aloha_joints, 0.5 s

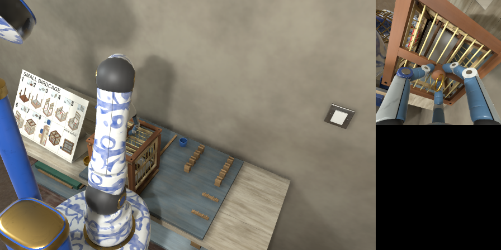R joints -4 13 27 117 -8 51 38, 399 178 260, 2 0 -100, 100 -4 2, 20, tips 0 -17 145, 15 9 146, -16 10 145. Torso joints 585. Base. Camera -366 -392 1107, 71 29 -64, 44 -89 9
[-0.076, 0.231, 0.464, 2.044, -0.145, 0.883, 0.662, 0.14, 0.000, -0.017, 0.145, 0.015, 0.009, 0.146, -0.016, 0.010, 0.145, 0.585, 0.000, 0.000, 0.000]

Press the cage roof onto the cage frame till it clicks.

[-0.074, 0.246, 0.462, 2.056, -0.140, 0.859, 0.657, 0.22, 0.000, 0.015, 0.124, -0.025, -0.014, 0.109, 0.024, -0.013, 0.107, 0.585, 0.000, 0.000, 0.000]
